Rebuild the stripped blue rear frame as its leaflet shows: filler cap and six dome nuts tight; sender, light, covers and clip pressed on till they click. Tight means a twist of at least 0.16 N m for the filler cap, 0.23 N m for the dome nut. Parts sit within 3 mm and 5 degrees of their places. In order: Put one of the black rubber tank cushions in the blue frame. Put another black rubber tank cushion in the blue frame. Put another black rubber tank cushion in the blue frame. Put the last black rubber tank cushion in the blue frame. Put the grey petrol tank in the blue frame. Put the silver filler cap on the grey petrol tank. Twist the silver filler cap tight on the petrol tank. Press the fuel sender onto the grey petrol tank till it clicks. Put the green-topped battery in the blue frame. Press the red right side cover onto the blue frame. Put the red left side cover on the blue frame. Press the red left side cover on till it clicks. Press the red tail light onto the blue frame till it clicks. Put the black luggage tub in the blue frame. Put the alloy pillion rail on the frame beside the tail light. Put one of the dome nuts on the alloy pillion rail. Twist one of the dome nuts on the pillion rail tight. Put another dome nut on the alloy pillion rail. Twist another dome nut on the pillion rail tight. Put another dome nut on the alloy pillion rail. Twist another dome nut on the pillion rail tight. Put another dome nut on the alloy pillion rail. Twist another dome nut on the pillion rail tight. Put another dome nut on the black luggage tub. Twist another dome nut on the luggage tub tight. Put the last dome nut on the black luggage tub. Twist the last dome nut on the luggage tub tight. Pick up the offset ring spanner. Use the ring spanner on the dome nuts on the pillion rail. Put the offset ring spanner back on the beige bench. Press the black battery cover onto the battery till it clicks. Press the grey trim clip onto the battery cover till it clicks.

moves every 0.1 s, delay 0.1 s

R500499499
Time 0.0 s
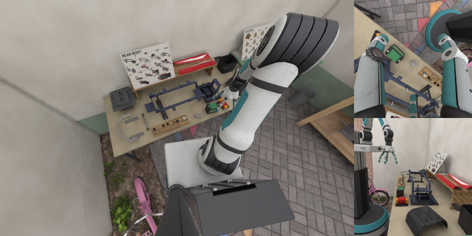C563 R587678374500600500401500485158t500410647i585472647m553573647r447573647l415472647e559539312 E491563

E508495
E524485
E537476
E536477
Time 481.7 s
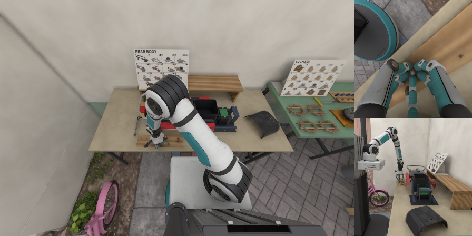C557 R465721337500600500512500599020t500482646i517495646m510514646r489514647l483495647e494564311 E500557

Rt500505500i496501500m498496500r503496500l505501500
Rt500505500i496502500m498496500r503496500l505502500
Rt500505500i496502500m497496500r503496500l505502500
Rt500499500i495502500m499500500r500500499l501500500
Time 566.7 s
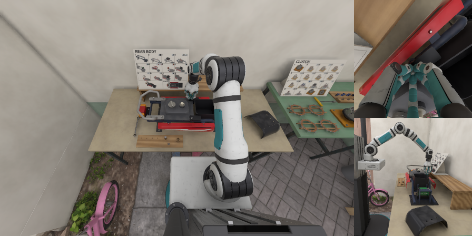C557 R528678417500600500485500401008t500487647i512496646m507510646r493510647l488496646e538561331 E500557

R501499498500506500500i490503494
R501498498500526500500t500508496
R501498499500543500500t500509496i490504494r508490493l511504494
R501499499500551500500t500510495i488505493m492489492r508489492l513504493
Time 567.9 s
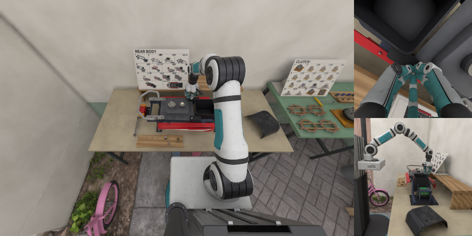C557 R528678417500600500406500535007t500488647i512496646m506510647r494510647l489497646e538561331 E500557

R501499498499552500500
R501499498500553500500
R501499497500553500500i486506491m492486490r509486490l515502491
R501499497500552500500
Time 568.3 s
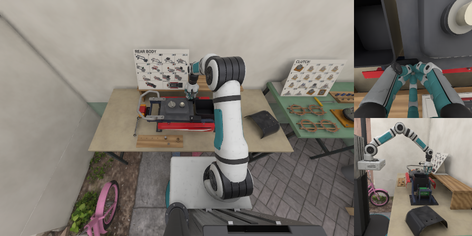C557 R528678417500600500467500594007t500488646i512496646m506510647r494510647l489498646e538561331 E500557

R501499498500552500500
R501499498500552500500
R501499498500552500500
R501499498500552500500
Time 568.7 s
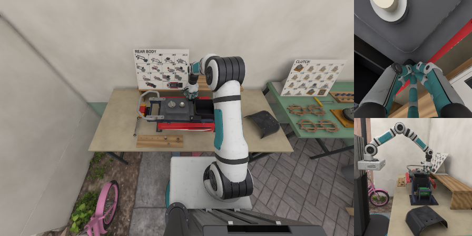C557 R528678417500600500533500594007t500488646i512496646m506510647r494510647l489497646e538561331 E500557

R501499498500552500500m492485490r508486490l514502492
R501499498500552500500
R501499498500552500500
R501499498500552500500
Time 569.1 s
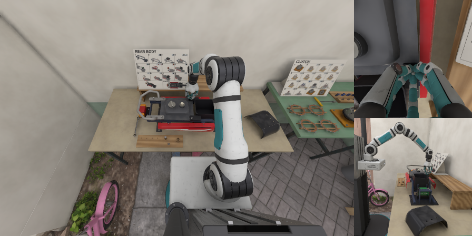C557 R528678417501600500589500545007t500488647i512496646m507510647r494509646l490497646e538561331 E500557

R501499498500552500500
R501499498500552500500
R501499498500553500500
R501499499500553500500
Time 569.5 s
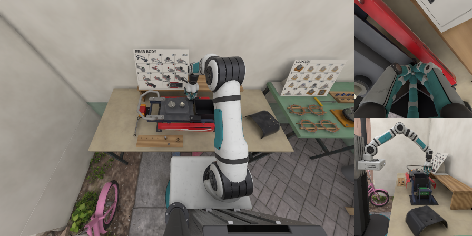C557 R528678417500600499592500461007t500488647i512496646m507509647r494509646l490497646e538561331 E500557

R501499499501552500500i485507491m492485490r507487492
R501499499501552500500
R501499499500544500500
R501499499500524500500
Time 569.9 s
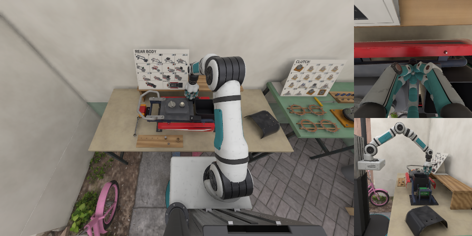C557 R528678417500600500549500413007t500488647i512496646m507509647r494509647l489497646e538561331 E500557

R501499499500508500500
hold
hold
R501498499t500507497i491504495m495491495r504492495l508501496
R501498499500499500500t500501499i498501499m499498499r501499499l501500499
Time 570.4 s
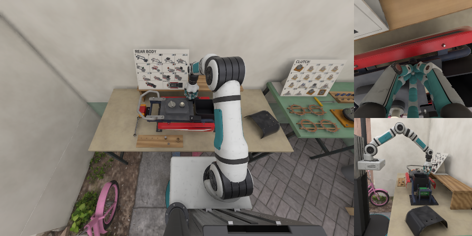C557 R528678417500600500536500407007t500488647i512496646m507509647r494509647l489497646e538561331 E500557

R501497499t500499500i501500500m500501500r500501500l499500500
R501497499500499500500
R501497499t500500499i501500499m500500499r500500499l500500499
R501496499500495500500t500500499m501501499r500500499l500500499
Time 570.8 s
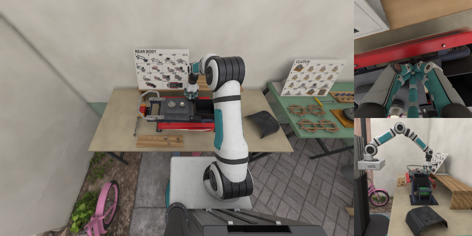C557 R528678417500600500538499407011t500486647i514495647m508511647r493511647l487496647e538561331 E500557

R501497499500478500500t500496499i504499499m502503499r498503499l497499499
R501499499500459500500i504499500m503504500r496505500l495498500
R501500499500450501500t500497500i502499500r497504500
R501499499500448501500i501500501l498499501
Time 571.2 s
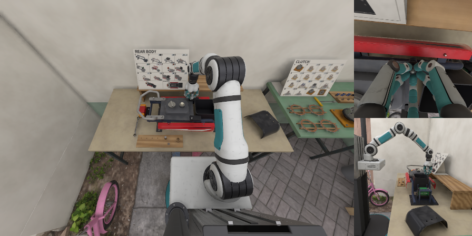C557 R528677417501600500571499430018t500482646i517495646m510513646r491514646l484495646e538561331 E500557

R501499499500448500500
R501499499500448500500
R501499499500448500500
R501499499500448501500
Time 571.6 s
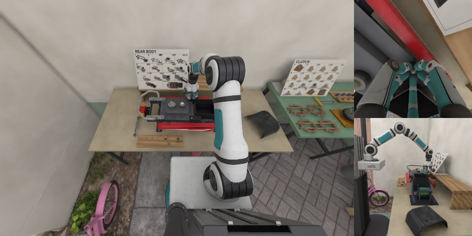C557 R528677417500600500600500499020t500482646i518495647m511515647r490515646l483495647e538561331 E500557

R501499499500448501500
R501499499500448500500
R501499499500447500500
R501499499500447500500
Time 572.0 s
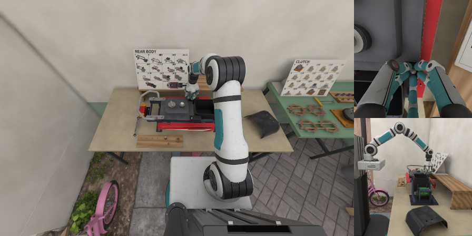C557 R528677417500600500565500576021t500482646i518495647m511515647r490515646l483495647e538561331 E500557

R501499499500448500500
R501499499500448500500
R501498499500448500500
R501499499500448500500
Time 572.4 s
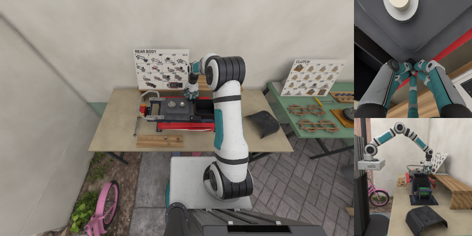C557 R528677417500600500494500600021t500482646i518495647m511515647r490515646l483495647e538560331 E500557

R501499498500448500500
R501499498500448500500
R501499499500448500500
R501499499499448500500
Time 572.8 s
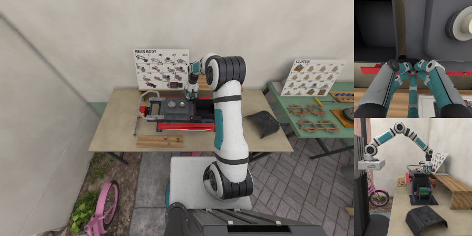C557 R528677417500600500433500574021t500482646i518495647m511515647r490515646l483495647e538560331 E500557

R501499499499448500500
R501499499500448500500
R501499499500448501500
R501499499500448501500
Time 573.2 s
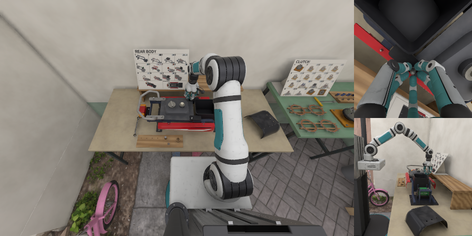C557 R528677417500600500400500507021t500482646i518495647m511515647r490515646l483495647e538561331 E500557

R501499499500448500500
R501499499501448500500
R500498499501448500500
R501499499500448500500
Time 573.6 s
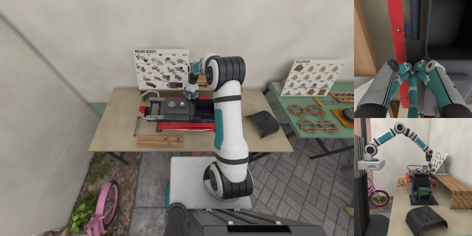C557 R528677417500600500424500435021t500482646i518495647m511515647r490515646l483495647e538561331 E500557

R501502499500448500500
R501503499500454500500
R501501499500473500500
hold
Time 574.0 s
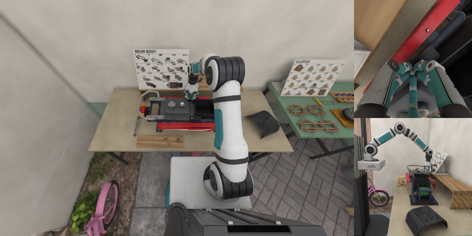C557 R528678417501600500484500401021t500482646i518495647m511515647r490515646l483495647e538561331 E500557

hold
Ri499500500m499500500l501500500
Rt500504500i496501500m497497500r502497500l504501500
Rt500505500i495501500m497496500r502496500l505502500
Rt500505500i495501500m497496500r503496500l505502500
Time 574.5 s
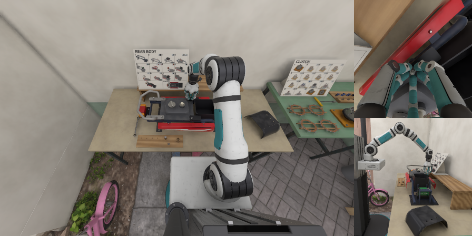C557 R528678417500600500485500401017t500484647i516495647m510514647r490514647l485495647e538561331 E500557

Rt500505500i495502500m497495500r503496500
Rt500499500i495502500m497495500r503496500l501500499
Ri498501500m497495500r500499500
Rt500505498i495502497m497496497r503496497l507502497
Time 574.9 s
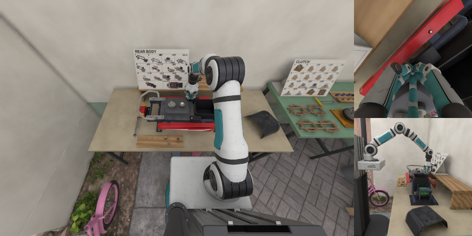C557 R528678417500600500485500401010t500485647i512496648m507510648r492510648l486496648e538561331 E500557

Rt500510496i489504493m494492493r506492494l513504494
Rt500510495i488504492m493491492r507491493l514505492
Rl514504492
R501499499500515500500
R501499499500536500500t500508496
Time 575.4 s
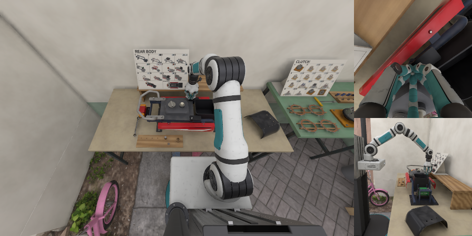C557 R528678417500600500485500401007t500488647i511497647m506509647r494510646l487496647e538561331 E500557

R501499499500548500500r505490494
R501499499500552500500t500509495i488504492m492490492r506489493l515504491
R501499499500552500500t500510494i486505491m491489491r507488492l517505490
R501498499500552500500t500511494i485505491m491488491r508486491l518505489
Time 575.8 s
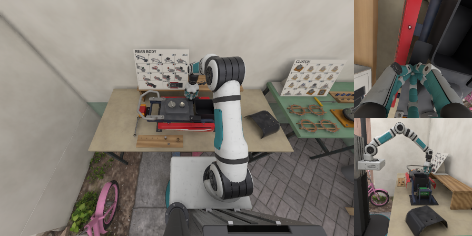C557 R528678417500600500430500429007t500488647i510497646m506508646r494510646l487496647e538561331 E500557

R501498499500552500500t500511494
R501499499500552500500r507486491
R501499499500552500500
R501498498500553500500
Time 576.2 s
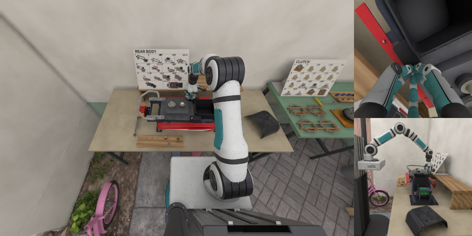C557 R528678417500600500400500497007t500488646i510497647m506508646r494510646l487497647e538561331 E500557

R501499498500553500500
R502499498500552500500
R502499498500552500500
R502499498500552500500
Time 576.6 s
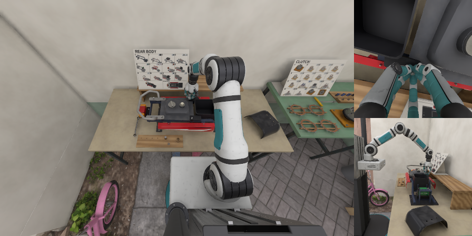C557 R528678417500600500427500568007t500488646i510497647m506509647r494510646l487497647e538561331 E500557

R502499498500552500500i486505491m490488491l519504488
R502499498500552500500
R502499498500552500500
R501499498500552500500
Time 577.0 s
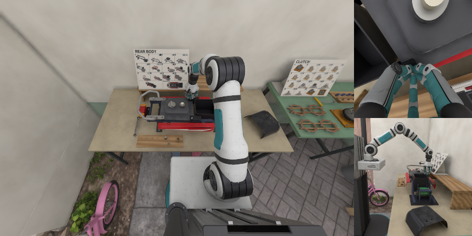C557 R528678417500600500495500600007t500488646i511498647m507509647r494510646l488497647e538561331 E500557

R501499498500553500500
R502499498500553500500
R502499498500552500500
R501499497500552500500
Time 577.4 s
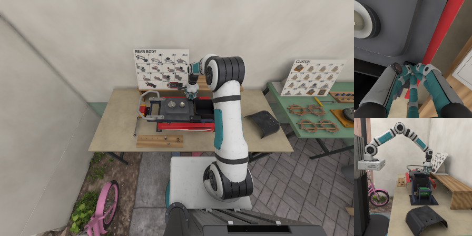C557 R528678417500600500573500568007t500488646i511497647m507509647r494510646l488497647e538561331 E500557

R501499497500552500500
R501499497500552500500m490489491l518505488
R501499497500552500500
R501499497500552500500
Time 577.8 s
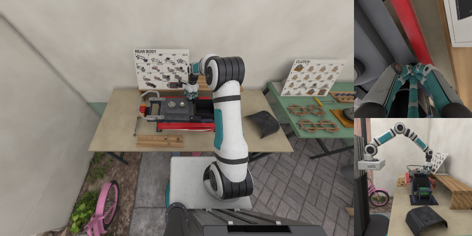C557 R528679417501600500600499508007t500488646i511497647m507509647r494510646l488497647e538561331 E500557

R501499498500552500500
R501499498500552500500
R501499498500552500500
R501499498500551500500t501512493r506485490l519505488
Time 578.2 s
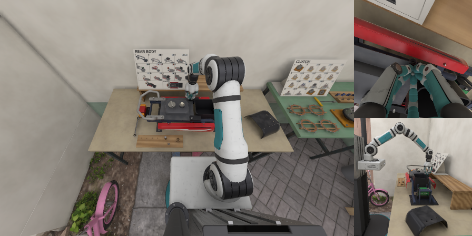C557 R528679417501600500577500437007t500488646i511497647m507509647r494510646l488497647e538561331 E500557

R501499498500535500500
R501499498500515500500
Rt501512493i486505491r506486491
hold
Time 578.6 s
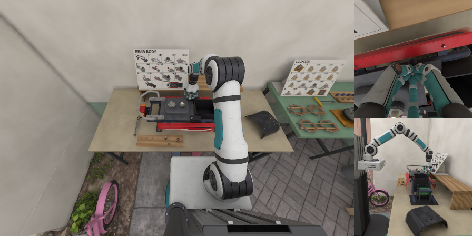C557 R528679417500600500536500407007t500488646i511497647m506509647r494510646l488497647e538561331 E500557

Rt501510494i488505493m492491493r505488493l516505490
R500498498t500504498i495502497m497496497r502495497l507502496
Rt500499500i501500500m500501500r499500500l500499500
R501497498500499500500
R501497498500498501500m500501500r500500499l499500500
R501497499t500500499i500500499r500501499
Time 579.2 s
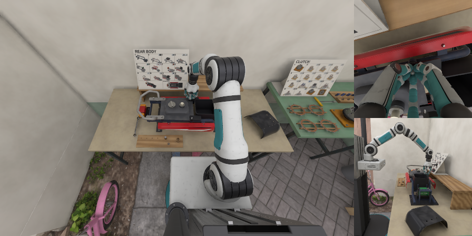C557 R528678417501600500537500407011t500486647i513497647m507510647r493511647l486496648e538561331 E500557

R501497499500498500500t500499499i501500499m501502499r499502499l498500499
R500497499500482500500t500496499i505498499m503504499r498503500l496499499
R500498499500461500500t500495500r497503501l497499500
R501499499500450500500t500498500i503498500l498499500
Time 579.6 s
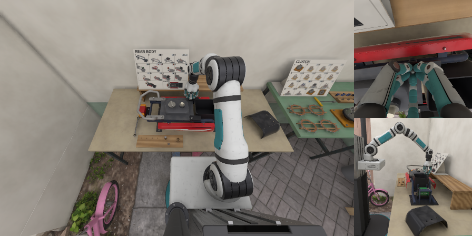C557 R528677417500600500562500421018t500482646i516495646m509513646r491513646l483495647e538561331 E500557

R501499499500448500500
R501499499500448500500l500499500
R501499499500448501500
R501499499500448501500
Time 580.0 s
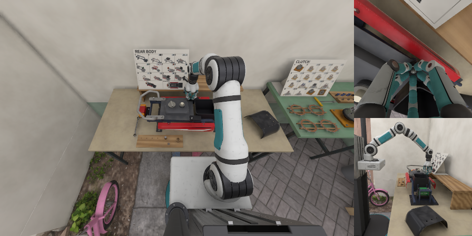C557 R528677417501600500597499477020t500482646i517494646m510514646r490514647l483495647e538561331 E500557

R502499499500448500500
R501499499500448500500
R501499499500448500500
R501499499500448500500
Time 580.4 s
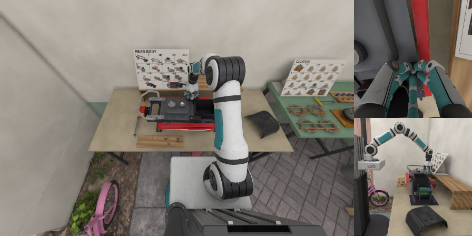C557 R528678417500600500586500551020t500482646i517494646m510515646r490514647l483494647e538561331 E500557

R501499499500448500500
R501499499500448501500
R501499499500448501500
R501499499500448500500
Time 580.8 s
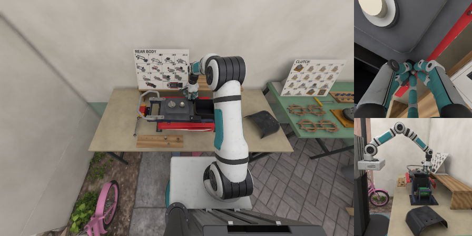C557 R528678417500600500517500599020t500482646i517494646m510515646r490514647l483494647e538561331 E500557

R501499499500448500500
R501499499500448500500
R501499499500448500500
R501499499500447500500
